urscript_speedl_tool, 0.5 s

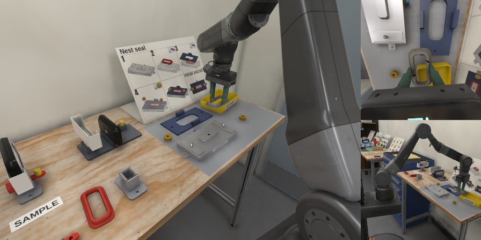R 162 365 752, 0 100 0, -75 1 66, 45. Base. Camera 440, 1 53 85, 100 -2 0

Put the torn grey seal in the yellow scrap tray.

speedl(in_tool([-0.167, 0.075, 0.025, 0.00, 0.01, -0.09]), a=5)
rq_move(174)
set_base([0.000, 0.000, 0.000])
